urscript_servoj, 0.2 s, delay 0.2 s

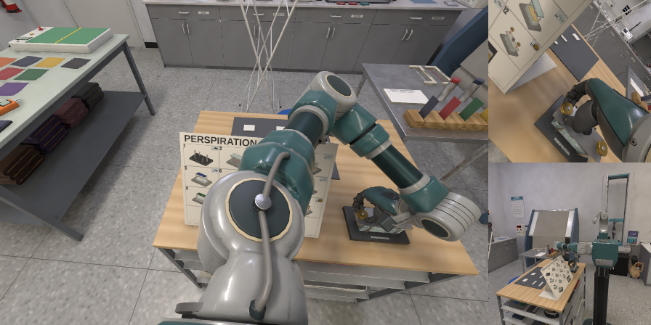R joints 103 113 100 108 121 103 29, -277 -377 76, -1 0 -100, 28 -96 0, 20, tips 11 29 123, 24 64 125, 6 64 124, -10 43 56, -22 42 51. Torso joints 722. Base. Head -86 50. Camera 53 -81 639, 5 -64 -77, -100 -7 0
servoj([1.8030, 1.9738, 1.7504, 1.8791, 2.1067, 1.7903, 0.5031])
rq_move(201)
set_thumb([0.011, 0.029, 0.123])
set_index([0.024, 0.064, 0.125])
set_middle([0.006, 0.064, 0.124])
set_ring([-0.010, 0.043, 0.056])
set_little([-0.022, 0.042, 0.051])
set_torso([0.722])
set_base([0.000, 0.000, 0.0000])
set_head([-1.4981, 0.8739])

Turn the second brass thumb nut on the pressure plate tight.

servoj([1.7996, 1.9602, 1.7571, 1.9039, 2.1390, 1.7726, 0.5347])
rq_move(245)
set_thumb([0.024, 0.060, 0.111])
set_index([0.021, 0.048, 0.119])
set_middle([0.005, 0.052, 0.120])
set_ring([-0.011, 0.043, 0.056])
set_little([-0.021, 0.041, 0.051])
set_head([-1.4956, 0.8740])
